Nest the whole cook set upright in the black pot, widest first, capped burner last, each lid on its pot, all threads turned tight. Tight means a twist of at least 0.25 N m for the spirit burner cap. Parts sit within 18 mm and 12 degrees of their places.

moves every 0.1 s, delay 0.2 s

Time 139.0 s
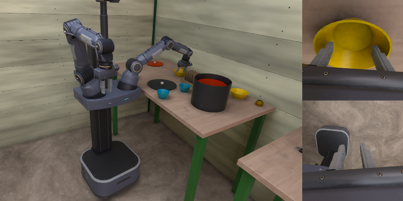C526 R449614493500600500435500424030e394546549 L580664750483594530412500452075e534581684

hold
L498499500499500500518
hold
hold
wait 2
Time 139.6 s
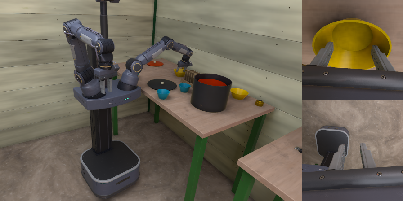C526 R449614493500600500435500424030e394546549 L580664750483594530412499452081e534581684

L499499500
L499498500
L499495500
L499489499
L500476496501501500500
L501463490501502500500
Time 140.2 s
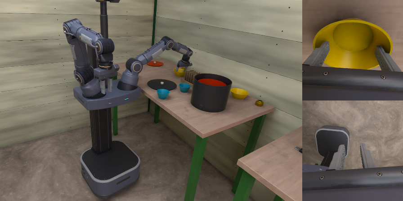C526 R449614493500600500435500424030e394546549 L580663750483594529412499452092e534581684

L503454479500505499500
L506451467499508500500
L509453457500511500500
L511459450500512500500
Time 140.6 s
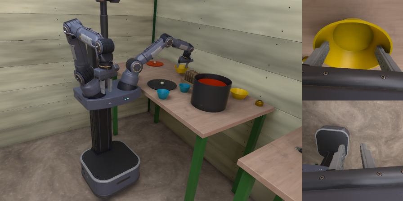C526 R449614493500600500435500424030e394546549 L581650746485594531411500455092e531574680

L511464445500513500500
L511469444500514500500
L512471441500515500500
L512474442499514500500
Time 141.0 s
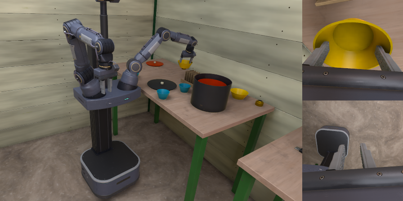C526 R449614493500600500435500424030e394546549 L586633726490594533404500471092e524561670

L513476440499514500500
L513479440500514500500
L513480438500515500500
L513481438500515500500
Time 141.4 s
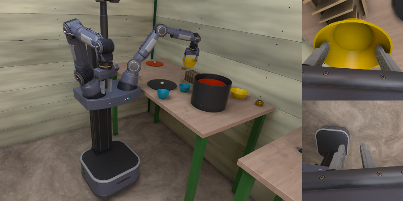C526 R449614493500600500435500424030e394546549 L591622701497594534400500491092e517554664

L513482439500515500500e503500492
L514483436500516500500
L513484438500516500500
L513486437499516500500
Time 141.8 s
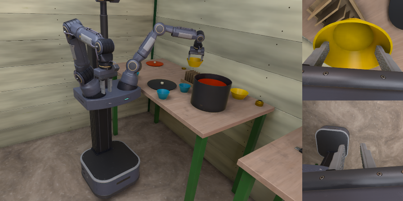C526 R449614493500600500435500424030e394546549 L597614675505594534401500514092e516552659

L513487437499515500500
L514488436500515500500
L514489436500515500500
L513491436500516500500
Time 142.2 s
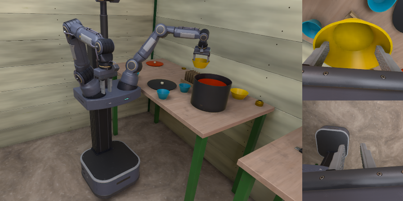C526 R449614493500600500435500424030e394546549 L603608648512594532407500536092e521555652

L513494437500516500500
L513496437500516500500
L513501438499515499500
L511506445499513499500
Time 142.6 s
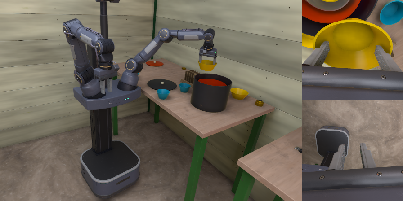C526 R449614493500600500435500424030e394546549 L609605621519594529417499556092e528561639

L508508460500510500500
L504508475500506500500
L501504490
L499501498500501499500
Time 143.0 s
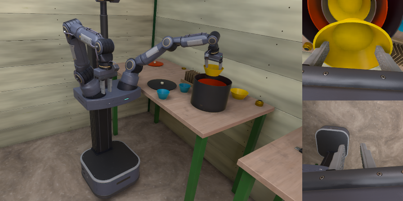C526 R449614493500600500435500424030e394546549 L614607598524594524429500571092e535573623

hold
hold
hold
hold
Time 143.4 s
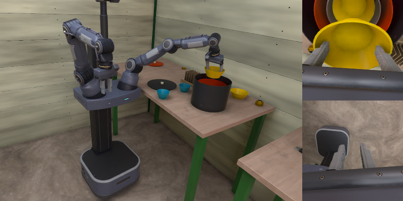C526 R448614493500600500435500424030e394546549 L614608595525594524431500572092e535574621

hold
L499499502
hold
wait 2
L498505500
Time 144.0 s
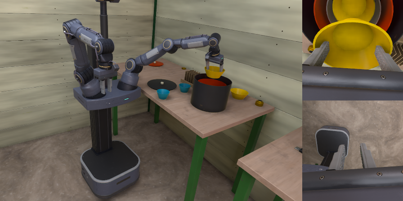C526 R449614493500600500435500424030e394546549 L615608596525594524431500572092e535574621

L498514500
L498526501
L498536501
L498545501
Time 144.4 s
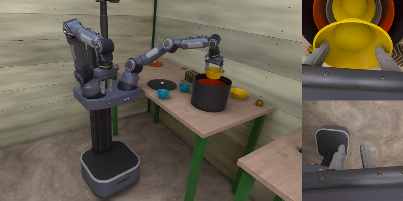C526 R449614493500600500435500424030e394546549 L614611595525594524431500572092e535573622

L499546500
L499546500
L498544500
L498538501
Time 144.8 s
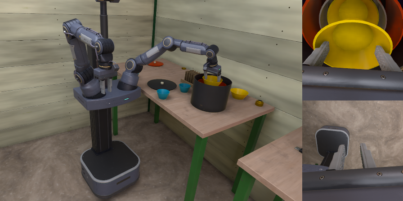C526 R449614493500600500435500424030e394546549 L614629595525594524431500572092e535572626

L498532500
L499524500
L499519501
L499511501
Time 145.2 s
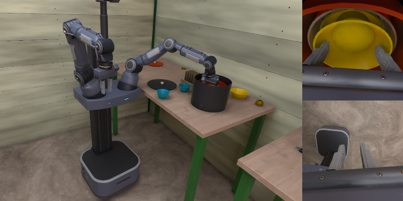C526 R449614493500600500435500424030e394546549 L614646595525594524431500572092e537574627

L499505501
L499501500
hold
hold
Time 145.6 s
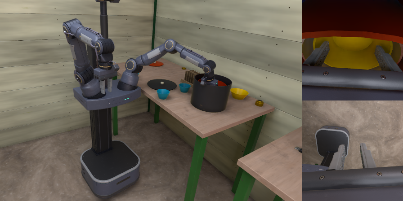C526 R449614493500600500435500424030e394546549 L614652595525594524431500572092e538576626

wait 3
L499498500
hold
hold
L498499500
hold
L499499500500500500490
L499499501500500500490
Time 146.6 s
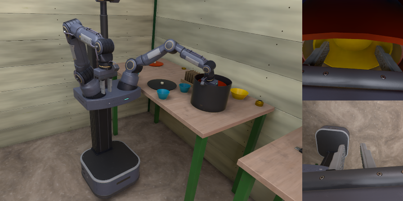C526 R449614493500600500435500424030e394546549 L614652595525594524431500572092e538576626

L499499501500500500490
hold
L499499500500500500492
hold
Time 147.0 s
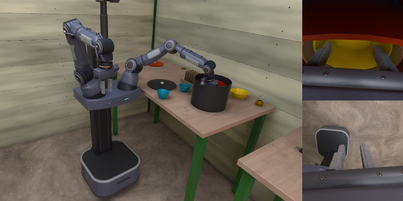C526 R449614493500600500435500424030e394546549 L614652595525594524431500572082e539576626

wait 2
L498497501
L499493501
L499484501
L499473500
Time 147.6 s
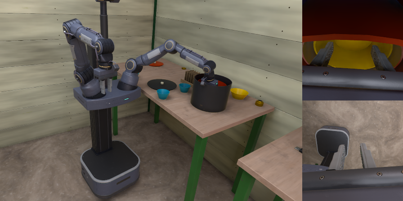C526 R449614493500600500435500424030e394546549 L614652595525594524431500572075e538576626

L498462500
L498454501
L499450501
L499448501
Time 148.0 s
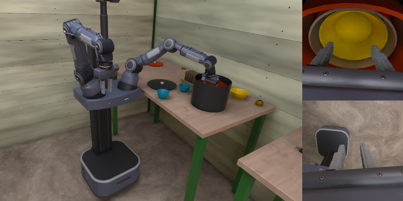C526 R449614493500600500435500424030e394546549 L614642595525594524431500572075e537574627

L498452508
L498458520500499500500
L498468536500497500500
L497480551500496500500
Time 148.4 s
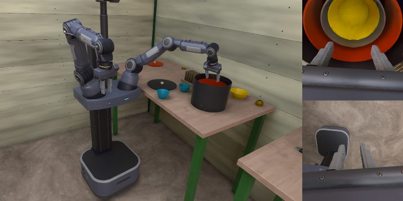C526 R449614493500600500435500424030e394546549 L614621596525594524431500572075e534571626

L496490561500496500500
L496497565500495500500e489483540
L496500565500495500500e489487537
L496502564500496500500
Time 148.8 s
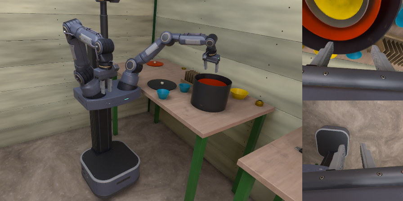C526 R449614493500600500435500424030e394546549 L614612615524594525428500569075e530564637

L496504563500496500500
L496505565500495500500
L496506566500495500500
L496506566500495500500
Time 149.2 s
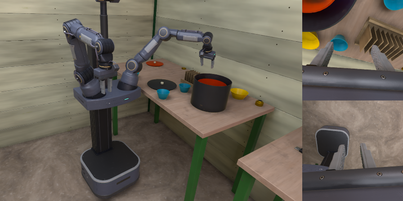C526 R449614493500600500435500424030e394546549 L613613642522594526423500564075e525558651

L496507564500496500500
L496509565500496500500
L496509562500496500500
L496509565500495500500
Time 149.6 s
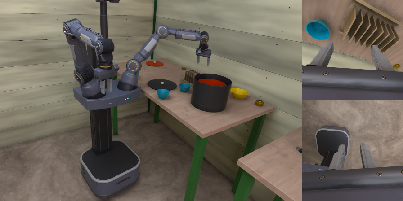C526 R449614493500600500435500424030e394546549 L612616669520594527419500559075e522557660

L496510563500495500500
L496511564501495499500
L496512563501496499500
L495513564500496500500
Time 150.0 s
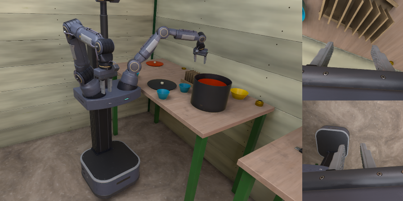C526 R449614493500600500435500424030e394546549 L611620696518594528415500553075e523560667

L495515563500496500500
L496517561500496500500
L496519558501496499500
L496522554501496499500
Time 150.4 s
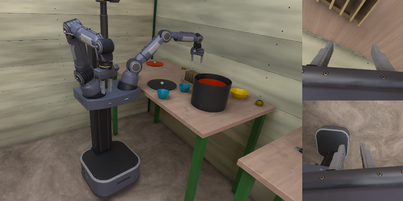C526 R449614493500600500435500424030e394546549 L610627722516594529412500548075e528567675

L497522544500497500500
L498518528500498500500
L498511515
L498503505
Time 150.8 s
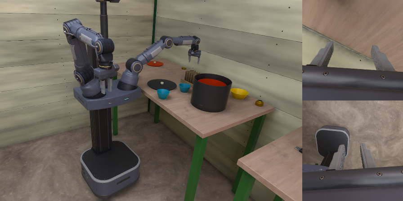C526 R449614493500600500435500424030e394546549 L609636744515594530410500543075e533582686

hold
L499499500
hold
B504499499
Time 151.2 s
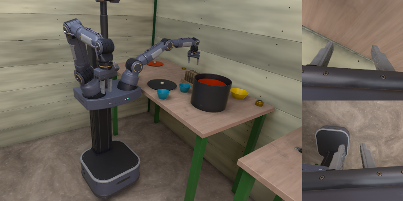C526 R449614493500600500435500424030e394546549 L609639748514594531410500543075e534585688

B516495497
B532491495
B544488494
B545487494
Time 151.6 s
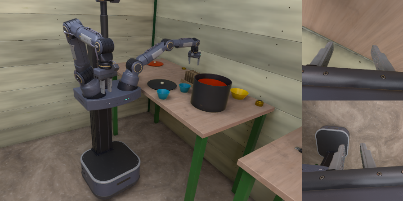C526 R449613490500600499435500424030e395546546 L611639745515594530410500543075e535585686

B538489495
B524493496
B511498498
B510500498
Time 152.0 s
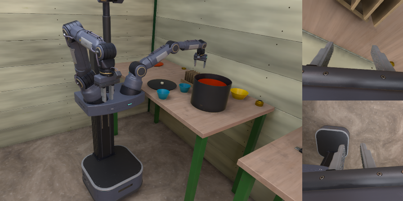C526 R455614471500600501433500426030e400546530 L620639723515594531411500545075e543585667

B521500497
B536499495
B548499494
B557498493
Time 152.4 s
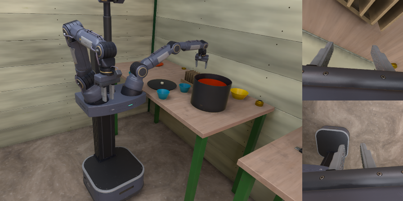C526 R456613468500600499433500426030e403546525 L624639718516594530411500545075e547585661

B562498492
B566498491
B565499491
B563498491
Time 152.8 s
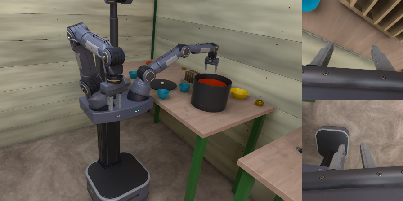C526 R468614446500600500431500428030e415546507 L641639693516594530412500547075e562585640

B558498492
B550499493
B542499494
B530499495
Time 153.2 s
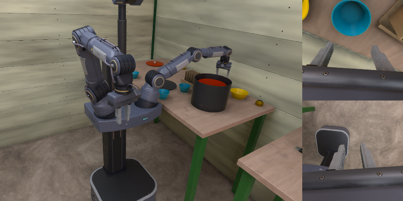C526 R479614424500600500429500429030e427546486 L658639666517594530413500549075e578585615

B516500498
B509501499
B516504498
B531508496
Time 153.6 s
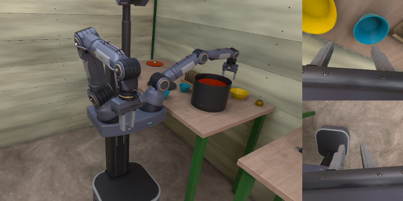C526 R484614415500600500429500430030e433546476 L666639655517594530414500550075e585585603

B544511495
B548511495
B540509496
B526506497
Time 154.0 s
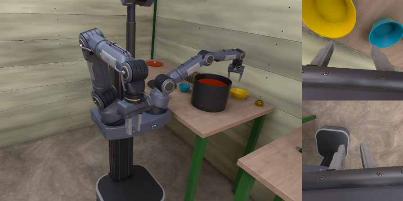C526 R493614406500600500428500431030e442546468 L677639644518594529414500551075e595585594

hold
hold
hold
hold
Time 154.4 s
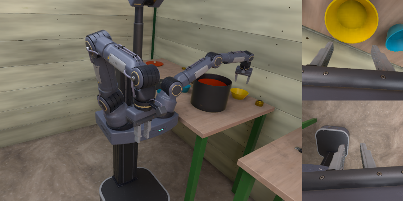C526 R498614399500600500427500431030e449546461 L685639636517594529414500552075e604585584

hold
hold
hold
hold
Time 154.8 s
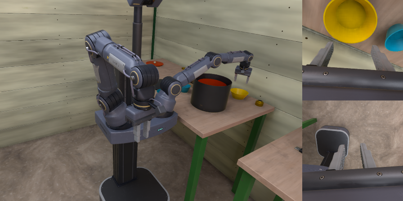C526 R498614399500600500427500431030e450546460 L685639636518594529415500552075e604585584

hold
hold
L499505499
L500512498
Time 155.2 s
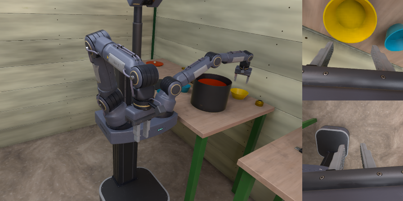C526 R498614399500600500427500431030e450546460 L684639636518594529415500552075e604585584

L501521497
L502526497
L501525498
L500518499
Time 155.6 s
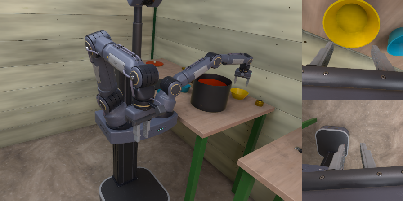C526 R498614399500600500427500431030e450546460 L685645635518594529414500552075e604586584

L499508499
hold
hold
hold
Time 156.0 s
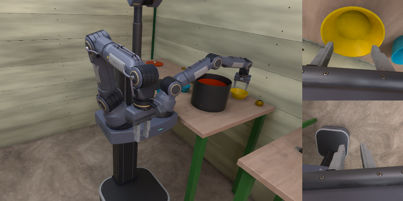C526 R498614399500600500427500431030e450546460 L686652635518594529415500552075e605587584

L499502501
L499507501
L498514501
L498519501
L498520501
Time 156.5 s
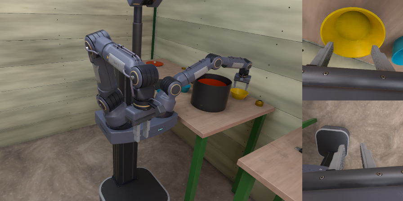C526 R498614399500600500427500431030e450546460 L686653635518594529415500552075e605588584

L499518501
L499511501
L499506500
L498502500
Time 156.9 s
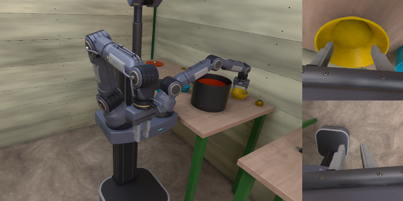C526 R498614399500600500427500431030e450546460 L686662635517594529415500552075e606590585

hold
hold
L499498500500500500518
hold
L498499500
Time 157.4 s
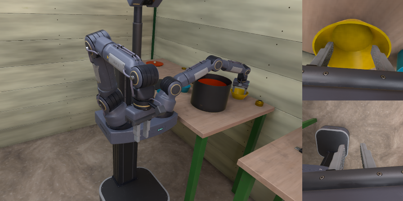C526 R498614399500600500427500431030e450546460 L686664635518594529415500552075e606591585

hold
hold
L499495500
L499489500
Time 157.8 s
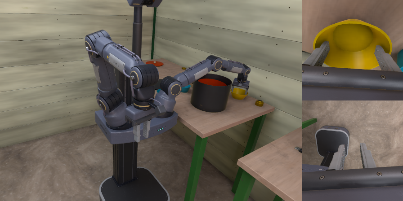C526 R498614399500600500427500431030e450546460 L686664635517594529415500552091e606591585

L498475500500499499500
L496462499500498499500
L491449496500496500500
L486442493500492500500
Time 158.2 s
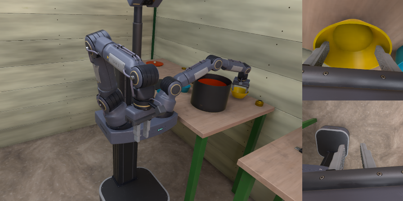C526 R498614399500600500427500431030e450546460 L686659635518594529414500551091e606589584

L479440490500488500500
L472441487500483500500
L465447483500479500500
L460452479500476500500
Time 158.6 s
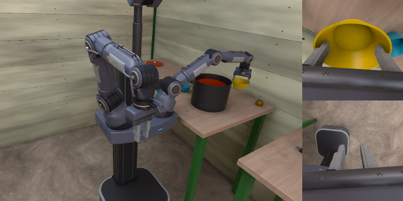C526 R498614399500600500427500431030e450546460 L681637632515594531409500542091e601578581

L455458477500473500500
L450461474500470500500
L447467473500468500500
L446473471499467501500
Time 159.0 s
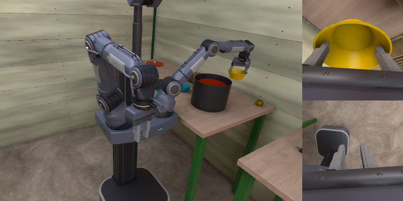C526 R498614399500600500427500431030e450546460 L665617624504594534401501510091e591562573

L447480471499468501500
L448484471500468501500
L446489470500467500500
L446495470500467500500
